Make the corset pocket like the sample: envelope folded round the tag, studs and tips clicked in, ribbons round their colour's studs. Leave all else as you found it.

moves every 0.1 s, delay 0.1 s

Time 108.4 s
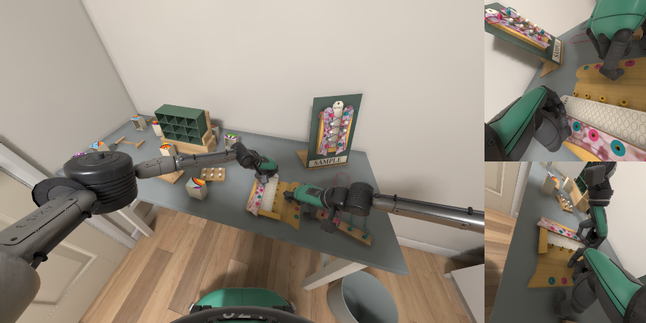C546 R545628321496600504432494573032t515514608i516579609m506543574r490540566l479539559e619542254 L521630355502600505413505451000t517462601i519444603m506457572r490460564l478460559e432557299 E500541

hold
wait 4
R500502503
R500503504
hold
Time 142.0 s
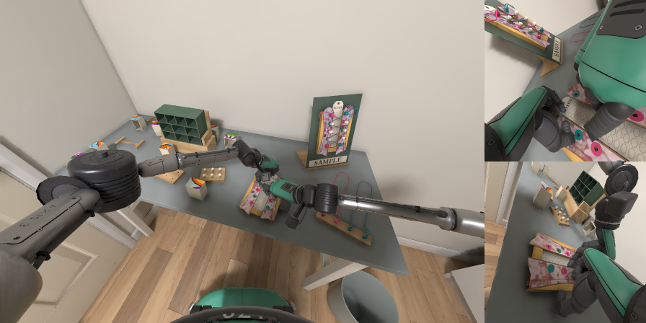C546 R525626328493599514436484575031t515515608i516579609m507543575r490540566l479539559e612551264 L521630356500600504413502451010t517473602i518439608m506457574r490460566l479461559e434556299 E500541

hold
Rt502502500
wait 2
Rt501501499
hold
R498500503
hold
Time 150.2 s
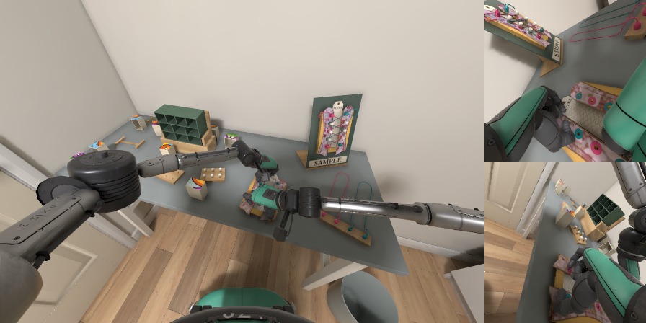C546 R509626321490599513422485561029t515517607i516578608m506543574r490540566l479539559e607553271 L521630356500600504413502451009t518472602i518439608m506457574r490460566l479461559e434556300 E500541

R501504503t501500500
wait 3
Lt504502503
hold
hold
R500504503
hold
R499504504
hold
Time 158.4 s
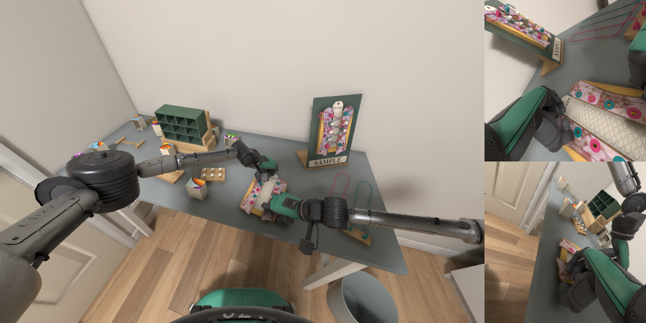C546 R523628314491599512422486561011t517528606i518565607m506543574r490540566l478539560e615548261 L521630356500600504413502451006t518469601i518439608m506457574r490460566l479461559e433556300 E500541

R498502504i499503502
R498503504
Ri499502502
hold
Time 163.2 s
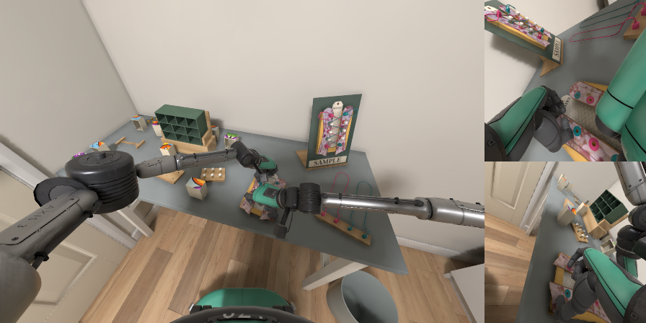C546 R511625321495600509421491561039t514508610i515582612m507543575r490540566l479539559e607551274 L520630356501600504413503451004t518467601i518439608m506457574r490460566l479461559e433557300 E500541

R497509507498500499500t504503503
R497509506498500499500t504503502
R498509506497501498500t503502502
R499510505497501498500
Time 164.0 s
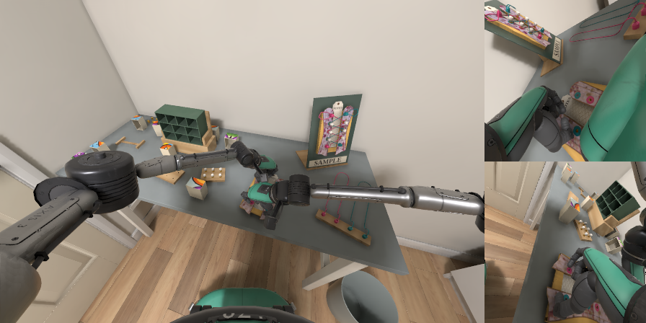C546 R509626322502600503422500562037t516511611i515581612m507543575r490540566l479539559e603551279 L520630356501600505413503451004t518467601i518439608m506457574r490460566l479461559e433556300 E500541

Rt501504501
Lt503502503
hold
R501509503499500500500t500505501
hold
R502509503499500500500
R502510503498500499500t500504501
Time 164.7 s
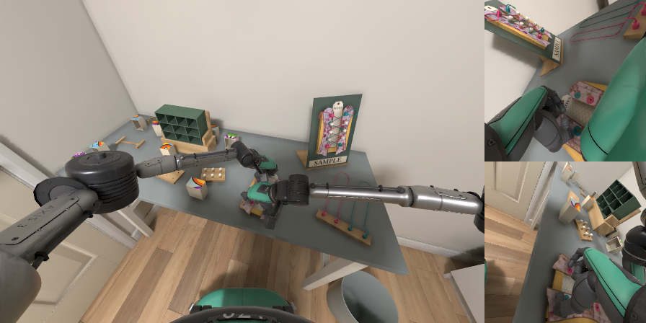C546 R509626322503600502422501562034t516513611i515581611m507543575r490540566l479539559e603551279 L520630356501600504413503451004t518467601i518439608m506457574r490460566l479461559e433556300 E500541

R503510502
R503510502498500499500i500501502 Lt502501503
R503510502498500499500
hold
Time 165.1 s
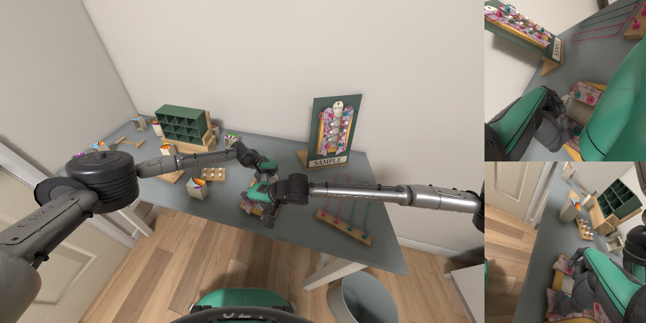C546 R509626322504600501422502562033t516514612i515580611m507543575r490540566l479539559e602550280 L520630356501600504413503451003t518466601i518439608m506457574r490460566l479461559e433556300 E500541

Rt500501501
Rt500501500i500502503 Lt502502504
L501503504499500500500
Rt499500500 L499498503500500499500
Ri500503503 L496492502
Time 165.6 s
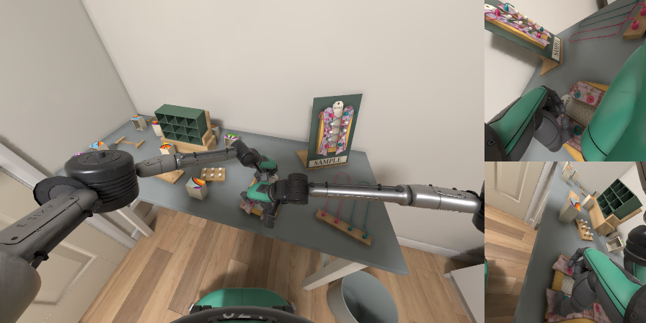C546 R508625321503600501421501562032t516514611i516580611m507543575r490540566l479539559e602550278 L520629355500600503413502451004t519467604i518439608m506457574r490460566l479461559e432556299 E500541

L492480499t499501502
R504509500t499500500i499504503 L491467501t498500502
Rt499499500i498505503 L495473502
Lt499499501
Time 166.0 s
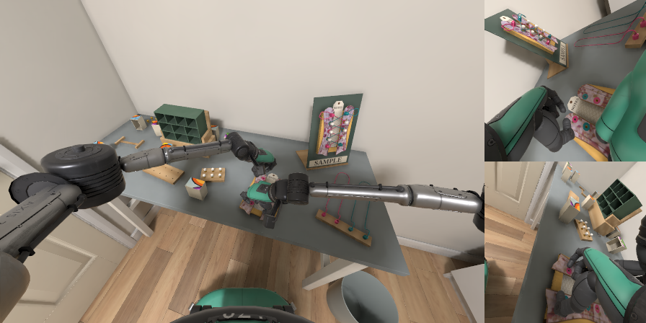C546 R509626321503600502421501562033t515514611i516579611m507543575r490540566l479539559e602550278 L517619356502600505413504451005t518468606i518439608m506457574r490460566l479461559e426552299 E500541

R504510500t500499500i499506504 L500500501
Rt500499500 L500501501
Ri498506504
Ri498507504
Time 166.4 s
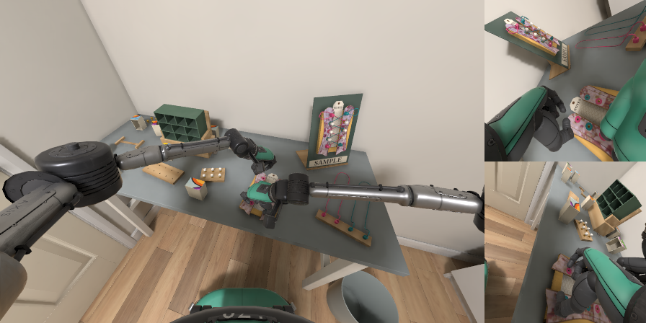C546 R508626321502600502421501562033t515513611i516579611m507543575r490540566l479539559e602550278 L517618355502600505413504451004t518467606i518439608m506457574r490460566l479461559e426551299 E500541

hold
Ri498508504
L500501500
Ri498508503
Ri498509503
hold
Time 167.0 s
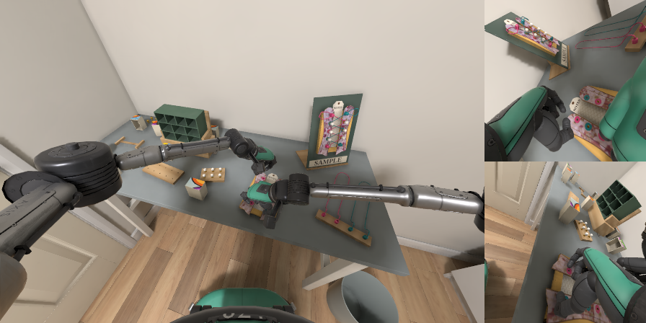C546 R508626321502600502421500562034t515513611i515580612m507543575r490540566l479539559e602550278 L517618355502600505413504451004t518467606i518439608m506457574r490460566l479461559e425551299 E500541

Li500499501
Ri498509503 Lt500505506i498494508
Lt500519515i497479516
Ri498510503 Lt501534517i497464515
Lt499533510i499468506
Lt498526501i501480498
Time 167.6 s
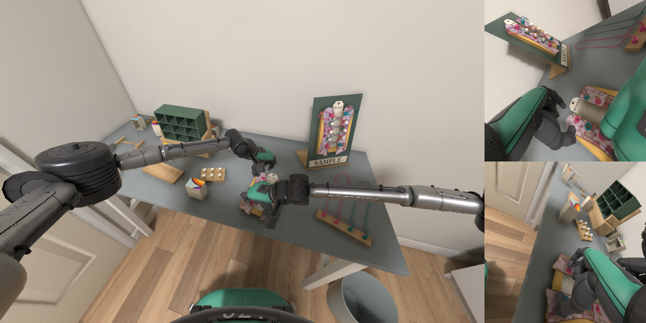C546 R508626321502600502421500562034t515513611i515580612m507543575r490540566l479539559e602550278 L517618355502600505413504451047t518494624i514407626m506457574r490460566l479461559e425551299 E500541

Lt497513498
Ri498510504 Li500496499
hold
Ri498511504
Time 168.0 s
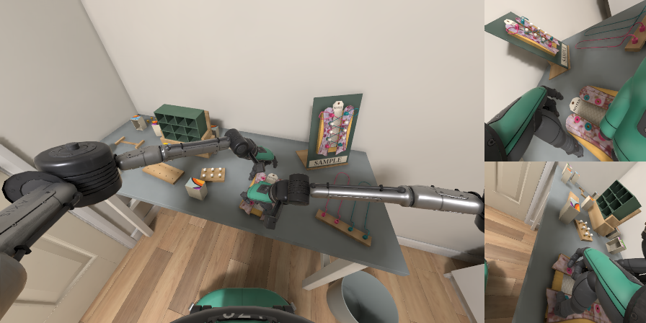C546 R508626321502600502421500562034t515513611i515581612m507543575r490540566l479539559e602550278 L517618355502600505413504451072t515512623i515394623m506457574r490460566l479461559e425551299 E500541

R503509501
hold
hold
L500501502
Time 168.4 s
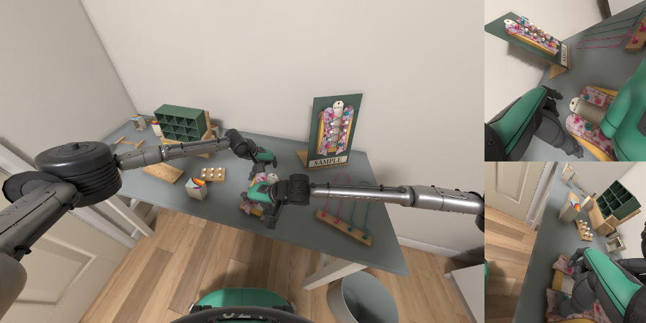C546 R509625321502600502421500562034t515513611i515581612m507543575r490540566l479539559e602550278 L517618355502600505413504451072t515512623i515394624m506457574r490460566l479461559e425551299 E500541

hold
hold
Ri497511503
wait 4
Ri498512503
hold
Ri498512502
R503510501499501498500
R503509501499501499500
R503509500500501499500
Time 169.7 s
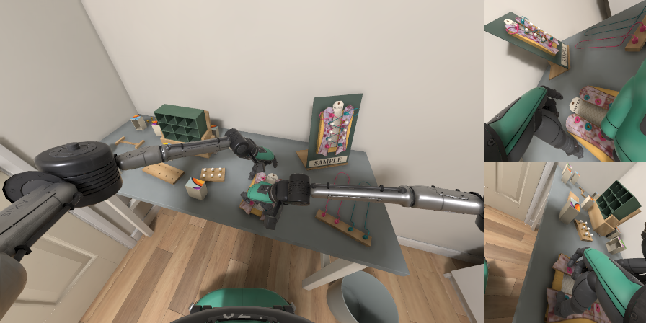C546 R509626321501600502421500562035t515513611i515582612m507543575r490540566l479539559e603551277 L517619355502600505413504451072t515512623i515394624m506457574r490460566l479461559e425551299 E500541

R503508500500501499500
Ri499508503
Rt501498501i499507503
Ri499506503
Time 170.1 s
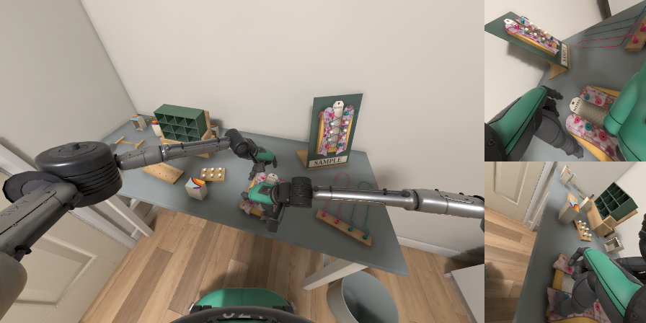C546 R509625320500600504421498562036t515513611i514585613m507543575r490540566l479539559e603551276 L517619355502600505413504451072t515512623i515394624m506457574r490460566l479461559e425551299 E500541

R502509501498500498500i499505502 L500501501
hold
R502509500i500504502
hold
Rt501498501i500503502
R503509499499501499500
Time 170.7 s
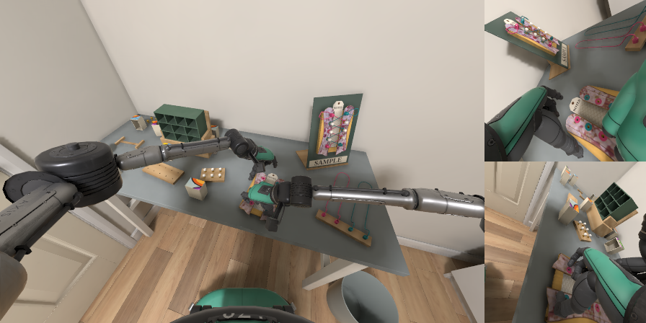C546 R509625321500600504421498562036t515513611i515584613m507543575r490540566l479539559e603551276 L517619355502600504413504451072t515512623i515394624m506457574r490460566l479461559e425551299 E500541

R503509498500501500500t500498501i500502502
R503509498500500500500i500501501
R503509498499500500500
Ri500500501
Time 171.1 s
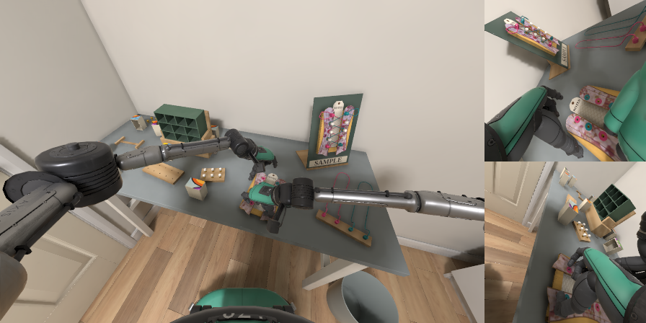C546 R509625320499600505421496562035t515513610i515585613m507543575r490540566l479539559e604551275 L517619355502600504413504451072t515512623i515394624m506457574r490460566l479461559e425551299 E500541

Ri500499500
Rt501496502i500498500
Ri501497500
L497499501500501500500t500492502i500510502
Rt501496502i501496500 L488496502501505500500t500486502i500515502
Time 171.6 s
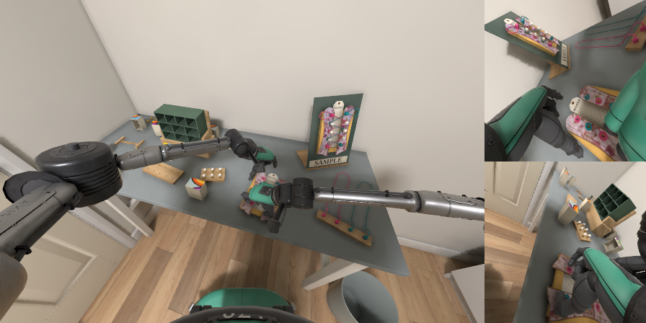C546 R509626320499600504422496562035t515513610i515585612m507543575r490540566l479539559e604551275 L516619355502600504413504451069t515510624i515397624m506457574r490460566l479461559e425551299 E500541

Ri501495500 L475493503502510500500t500485501i500516501e480494496
Rt501495503 L456492505503517501500t500490500i500512500
Ri501496500 L442493507504523501500t500492499i500511500
L436496507505526500500t500490500i500512500
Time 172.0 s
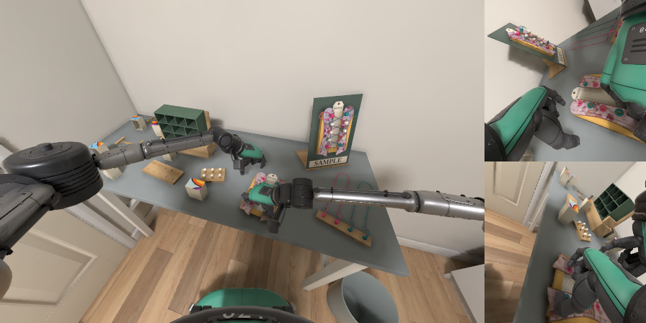C546 R509626320499600504422497562034t515513610i515581612m507543575r490540566l479539559e604551276 L500616357502600509404505473043t515494625i515416625m506457574r490460566l479461559e413551296 E500541

R503509499t502495503 L435497508505527499500t500489500i500512500
Ri500499500 L435498508505527499500t500489500i500512500
Rt502494503 L435498508505526499500t499491500i500512500e485501492
L437498508504525499500t500491500i500506500e491497496
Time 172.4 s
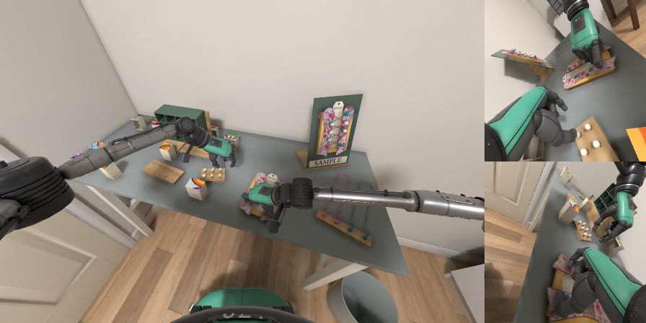C546 R509626320500600504421497562033t515513610i516580612m507543575r490540566l479539559e604551276 L472614361509598516401507511022t515481625i515432626m506457574r490460566l479461559e403553290 E500541

L444498507504523499500t500490500i500505500e498497500
Ri500501500 L460503505502516499500t501494499i501508498m500500499r500500499
R503509499t502494503 L477507503501509500500t500499500i500502500m500499500r499500500
L491507501500504501500t500497500m500499500r499500500
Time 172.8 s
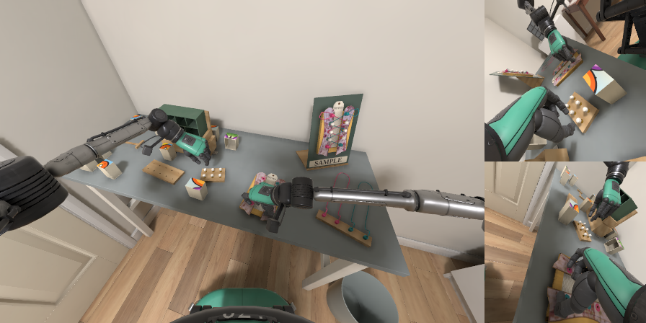C546 R509626320500600504421497562033t515513611i516580612m507543575r490540566l479539559e604551276 L455614363515597517407508535010t516473624i516439625m506456574r490460566l479461559e403552290 E500541

Rt503493503 Lt501485496i502513496m500500499r500500499l500500499
Ri499501500 Lt500499500i500499500m500501500
Lt499502501i499496501r501500500l500500501
Ri499501500 Lt499505502m500500501r500500501l500500501
